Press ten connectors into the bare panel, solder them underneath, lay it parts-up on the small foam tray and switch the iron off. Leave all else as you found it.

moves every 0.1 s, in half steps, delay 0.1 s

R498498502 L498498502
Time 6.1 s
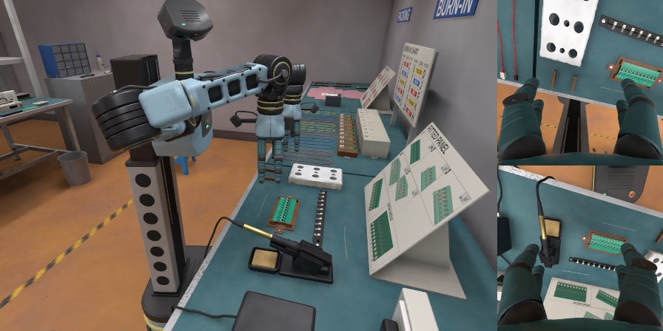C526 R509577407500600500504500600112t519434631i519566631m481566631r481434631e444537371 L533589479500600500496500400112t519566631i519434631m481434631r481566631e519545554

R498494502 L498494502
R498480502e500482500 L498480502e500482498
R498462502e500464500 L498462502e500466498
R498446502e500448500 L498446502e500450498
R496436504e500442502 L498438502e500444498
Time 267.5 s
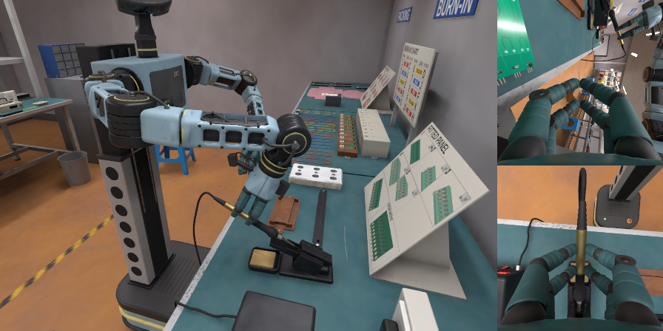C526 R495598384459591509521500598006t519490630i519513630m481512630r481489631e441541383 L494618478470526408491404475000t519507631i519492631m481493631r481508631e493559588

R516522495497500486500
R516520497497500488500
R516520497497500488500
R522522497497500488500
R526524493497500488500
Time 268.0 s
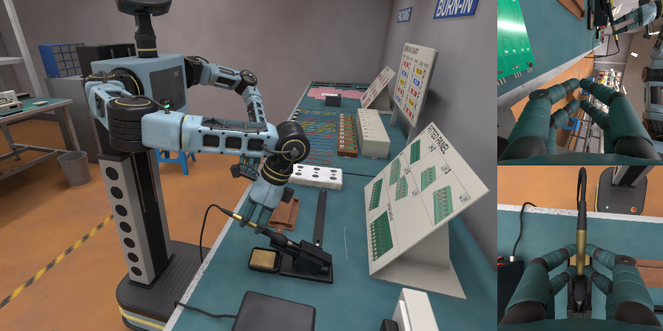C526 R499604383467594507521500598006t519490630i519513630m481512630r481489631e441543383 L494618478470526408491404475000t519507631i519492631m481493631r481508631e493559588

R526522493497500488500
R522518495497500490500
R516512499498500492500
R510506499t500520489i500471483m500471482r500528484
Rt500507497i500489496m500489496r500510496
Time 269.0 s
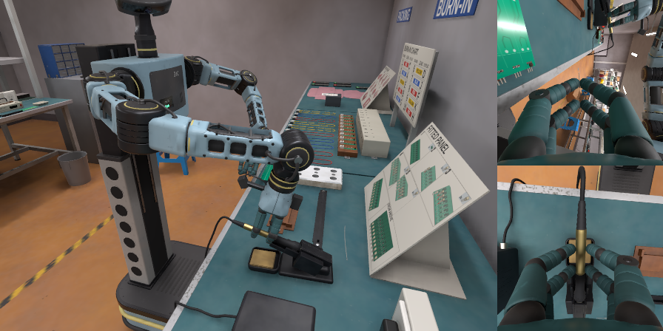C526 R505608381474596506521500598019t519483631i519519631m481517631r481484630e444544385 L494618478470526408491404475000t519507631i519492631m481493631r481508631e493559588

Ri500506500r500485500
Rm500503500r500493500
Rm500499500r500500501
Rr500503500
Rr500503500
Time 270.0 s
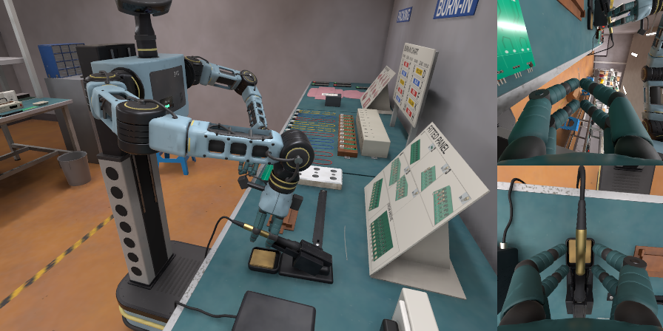C526 R505608381474596506521500598034t519475631i519525631m481525631r481475631e443544385 L494618478470526408491404475000t519507631i519492631m481493631r481508631e493559588

R504474500
R510452499
R514440499
R514434499
R512442499
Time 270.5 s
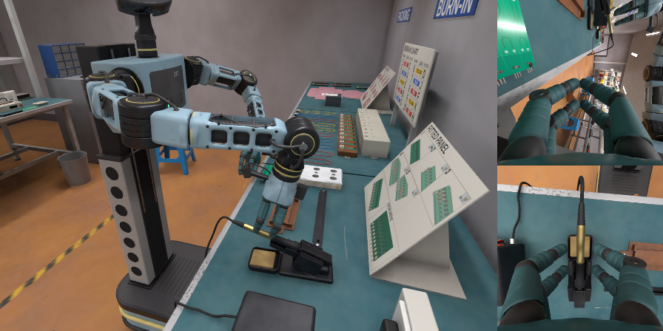C526 R508598381474596506521500598034t519474631i519525631m481525631r481475631e446541386 L494618478470526408491404475000t519507631i519492631m481493631r481508631e493559588

R508462500
R502482500
hold
hold
hold
L503498484502496500500
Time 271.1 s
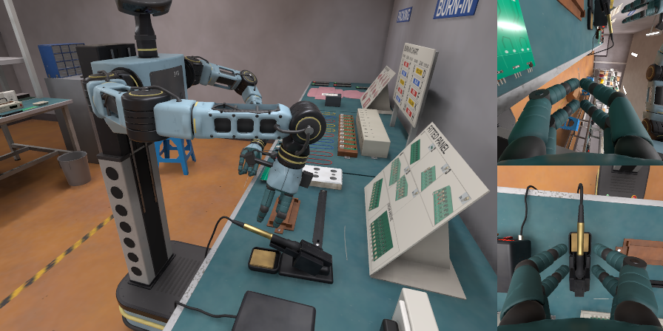C526 R509594380474596506521500598034t519474631i519525631m481525631r481475631e447539388 L494618478470526408491404475000t519507631i519492631m481493631r481508631e493559588

L508496466504490500500
L513492445506484498500
L518490429508478498500
L521488417510476499500
L523488411510474497500
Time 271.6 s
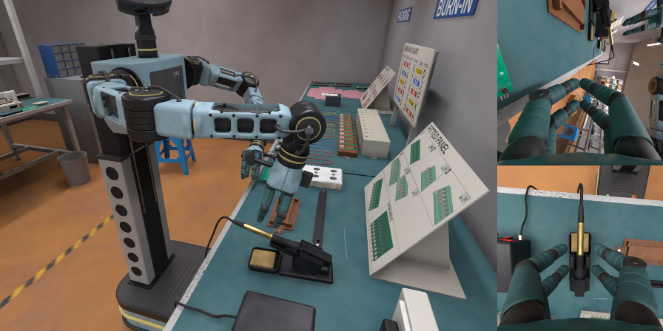C526 R509594380474596505521500598034t519474631i519525631m481525631r481475631e447539388 L498617465481531407494405470000t519507631i519492631m481493631r481508631e496560581

L523492417510474497500
L520496429510478497500
L513510451508482498500
L510520470506488498500
L505532488
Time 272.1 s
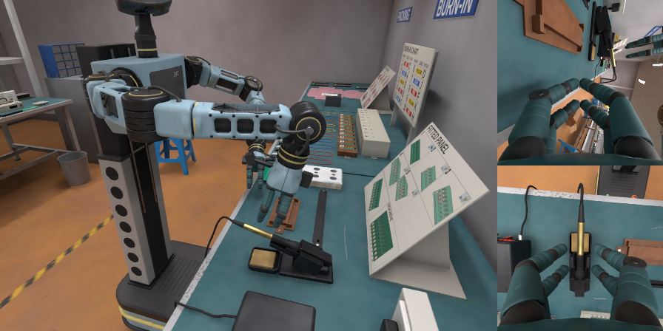C526 R509594380474596506521500598034t519474631i519525631m481525631r481475631e447539388 L502618450495537407498407463000t519507631i519492631m481493631r481508631e499564570

L502534498504496500500
L498530502506498500500
L498522504510500499500
L498516504514500499500
L500514506514500499500i500501500
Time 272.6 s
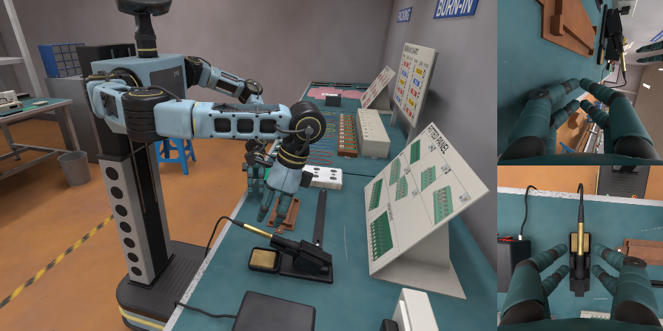C526 R509594380474596506521500598034t519474631i519525631m481525631r481475631e447539388 L503624450496543410498410457000t519507631i519492631m481493631r481508631e500565568

L500508504510500499500t500499500
Lt500501500i500499500m500499500r500501500
L498500502502500500500t500504500i500497500m500496500r500504500
Lt500506500i500495500m500494500r500506500
Lt500506500
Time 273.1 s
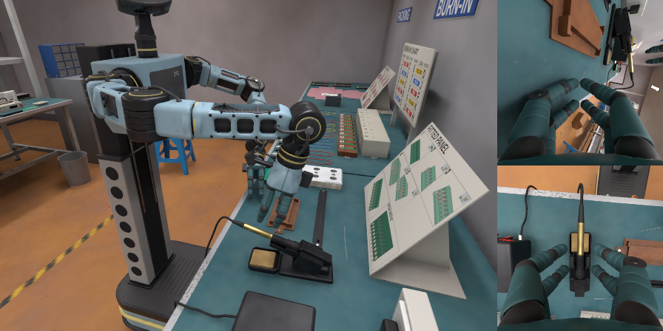C526 R509594380474596506521500598034t519474631i519525631m481525631r481475631e447539388 L503625451496547412498412453005t519510631i519489631m481490631r481510631e501562566

hold
Li500497500m500496500
Li500497500m500496501
hold
Li500497500m500496501
hold
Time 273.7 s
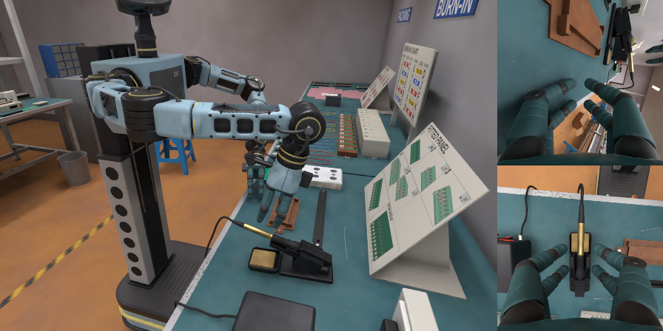C526 R509594380474596506521500598034t519474631i519525631m481525631r481475631e447539388 L503625450496547412498412453011t519514631i519487631m481486631r481514631e501561566

hold
L499502510500500500500i500497501m500497501
L501504518502500500500
L501504526504500500500
L500500530506500500500t500506500i500491500m500491500r500507500
L500490536506500500500t500518500i500477499m500477499r500518500
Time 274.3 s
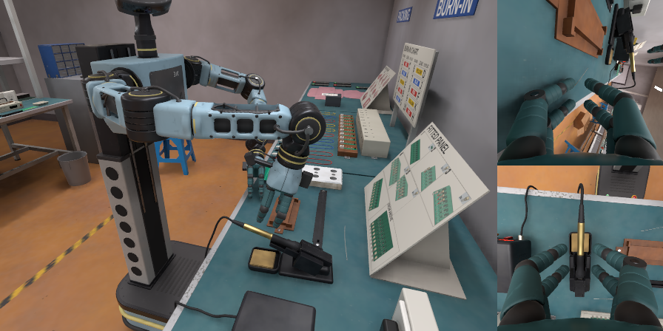C526 R509594380474596506521500598034t519474631i519525631m481525631r481475631e447539388 L503625454496550413498413450015t519515631i519484631m481484632r481515631e502558567

L500476540508500500500t500520500i500471498m500472498r500520500
L500448538514500499500i500474497m500474497
L498426532520500499500i500479498m500479497r500508500
L501416526522500499500i500495500m500493499
L499424522522500499500i500506501m500506501
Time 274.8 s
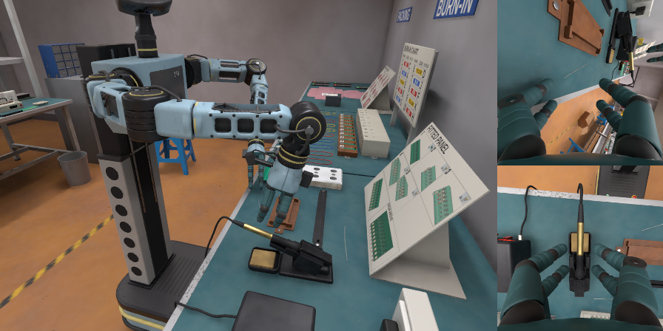C526 R509594380474596506521500598034t519474631i519525631m481525631r481475631e447539388 L503614461497559419497419441065t519535631i519454629m481454629r481534631e504538569

L499450514i500510502m500510502
L500476508i500508501m500509502
Li500505501
hold
hold
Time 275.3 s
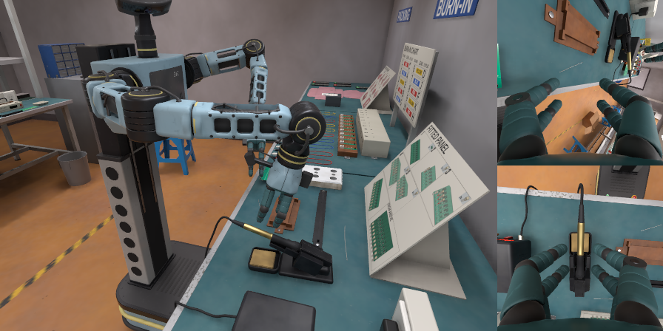C526 R509594380474596506521500598034t519474631i519525631m481525631r481475631e447539388 L503608463497564423497423436055t519535631i519464631m481464631r481535631e503525566

L498498502502500500500 B501500500
B508500500
B519501501
B530501501
B537501501
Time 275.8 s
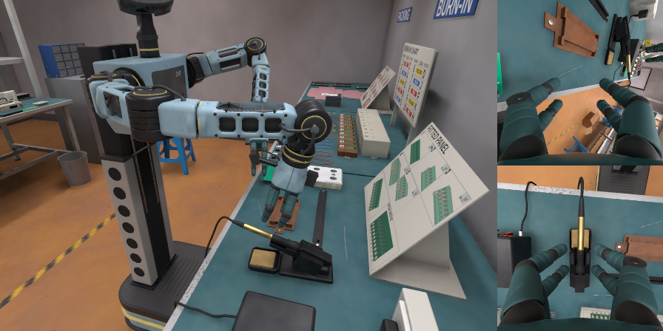C526 R515593379474596505521500598034t519474631i519525631m481525631r481475631e455539386 L510607462498564424497424436054t519535631i519465631m481465631r481535631e510524563

L504502500 B537501502
B529501502
B517500501
hold
hold
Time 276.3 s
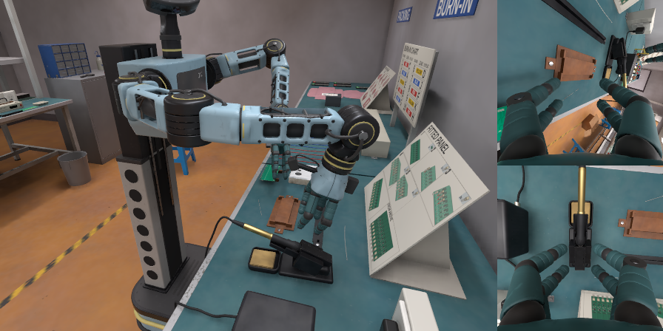C526 R530594375474596505520500598034t519474631i519525631m481525631r481475631e466539382 L523608458498565424498424436054t519535631i519465631m481465631r481535631e522524560

hold
hold
hold
hold
hold
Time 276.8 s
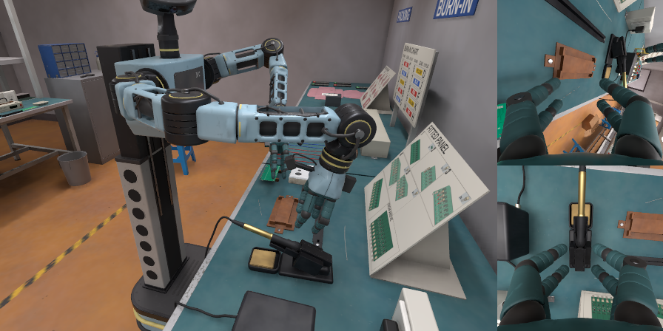C526 R529594376474596505520500598034t519474631i519525631m481525631r481475631e467539383 L523608458498565424498424436054t519535631i519465631m481465631r481535631e522524560

hold
L494498500
L486490493496506504500
L465478484489514509500
L437460476483524517500
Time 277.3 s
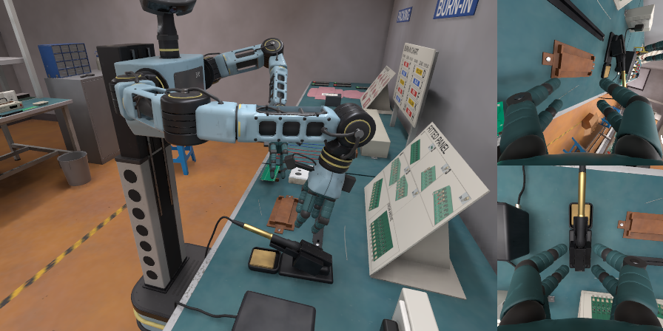C526 R529594376474596505520500598034t519474631i519525631m481525631r481475631e467539382 L520606457494563422497422437054t519535631i519465631m481465631r481535631e522524560

L407446475481536525500e502516504
L385438486482550529500e503524510
L369442509492560530500e503528516
L370454539507568526500e503532518
L388476568525568515500e501534516
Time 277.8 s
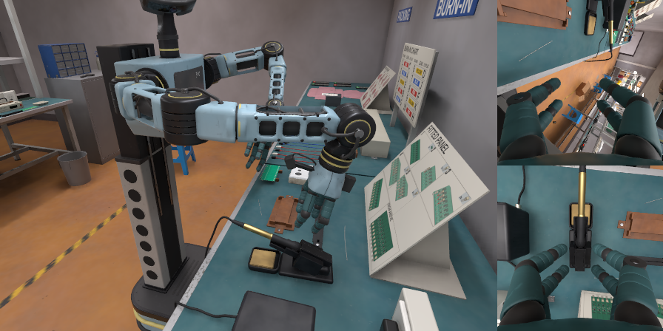C526 R529594376474596505520500598034t519474631i519525631m481525631r481475631e467539382 L495594455454551427493416446054t519535631i519465631m481465631r481535631e522528562

L421502592544564500500e501534516
L466526606559550481500e499534514
L516542609568532462500e499534514
L564548604571510446500e499532516
L601540592568492436500e499526516
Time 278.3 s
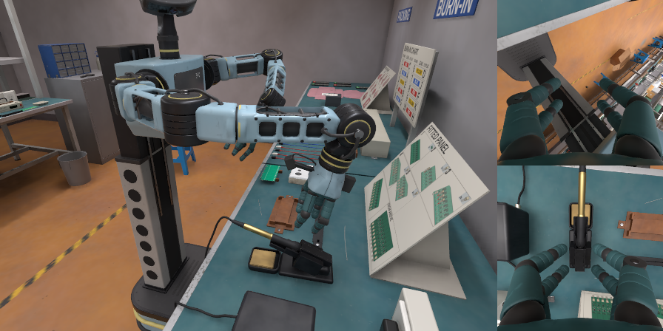C526 R529594376474596505520500598034t519474631i519525631m481525631r481475631e467539382 L489599478446580473462448424054t519535631i519465631m481465631r481535631e522535567

L622526577558476429500e497522510
L623510563548466431500e500518508
L609496550536464438500e500516508
L586488537525468451500e500506502
L557490525514478467500e500506502
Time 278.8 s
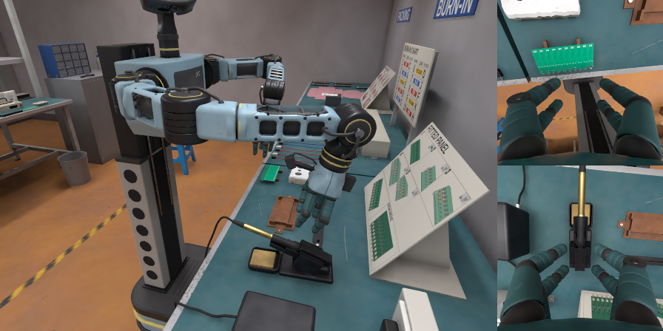C526 R529594376474596505520500598034t519474631i519525631m481525631r481475631e467539382 L515602492492600497469495405054t519535631i519465631m481465631r481535631e521539570

L529492514507488480500
hold
hold
hold
L500518502
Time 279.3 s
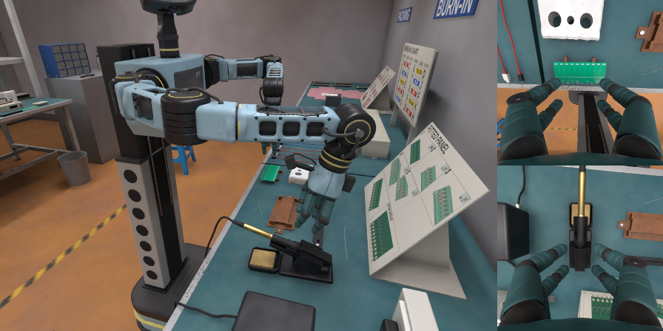C526 R529594376474596505520500598034t519474631i519525631m481525631r481475631e467539382 L519601494500600500473500404054t519535631i519465631m481465631r481535631e521539570

L500536502
L500548502
L498544502
L498530502
hold
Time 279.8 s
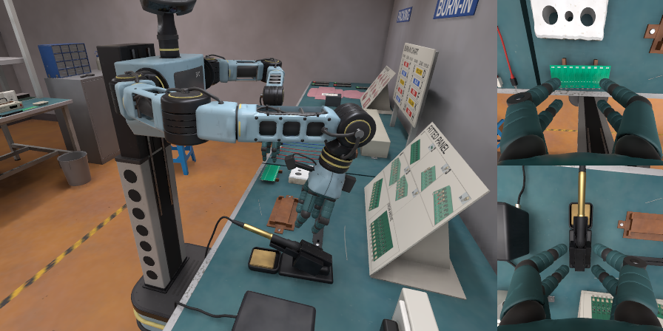C526 R529594376474596505520500598034t519474631i519525631m481525631r481475631e467539382 L519610494500600500473500404054t519535631i519465631m481465631r481535631e521543569

hold
hold
L500502500500508498500t500506500i500494500m500494500r500506500
L500504500500518498500
L498508500500530498500
L498510502500538498500
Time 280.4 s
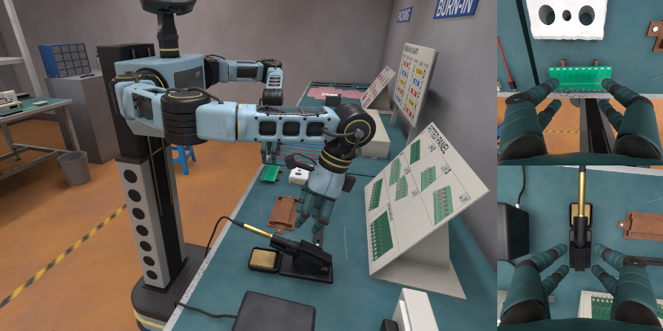C526 R529594376474596505520500598034t519474631i519525631m481525631r481475631e467539382 L519611494501600500467501406063t519540631i519461631m481460631r481539631e521543569

L498512502500544496500
L498512502502544496500
L498512502502544496500
L498514502502544496500
L498514502502544496500
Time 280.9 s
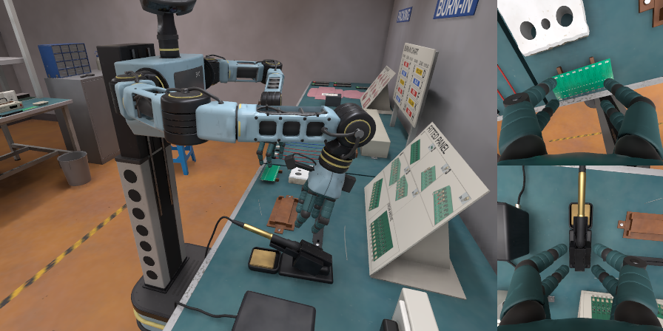C526 R529594376474596505520500598034t519474631i519525631m481525631r481475631e467539382 L519614494503600501438503422065t519541631i519459631m481459631r481540631e521544568

L498512502502544496500
L496512502500544498500
L498512502500544498500
L498512502500544498500
L498512500502544496500
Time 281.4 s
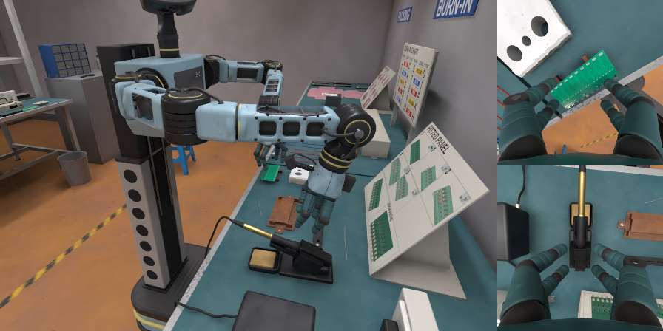C526 R529594376474596505520500598034t519474631i519525631m481525631r481475631e467539382 L519617494506600500415505447066t519541631i519459631m481459631r481541631e521545568

L498512500502544496500
L498514500502544496500e502496492
L498512502502544496500
L498512502500546496500
L498512502500546496500
